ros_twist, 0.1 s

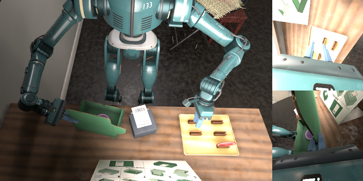R 520 -226 147, 8 81 -59, 99 -10 -1, 7. L 503 326 164, 37 2 -93, -93 -3 -37, 24. Base. Camera 814 25 939, -51 2 -86, -5 100 5

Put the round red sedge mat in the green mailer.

right_twist: {linear: {x: 0.000, y: 0.000, z: 0.000}, angular: {x: 0.00, y: 0.00, z: 0.00}}
right_gripper: {position: 0.000}
left_twist: {linear: {x: 0.040, y: 0.224, z: -0.001}, angular: {x: -0.01, y: -0.05, z: 0.04}}
left_gripper: {position: 0.024}
cmd_vel: {linear: {x: 0.000, y: 0.000}, angular: {z: 0.00}}
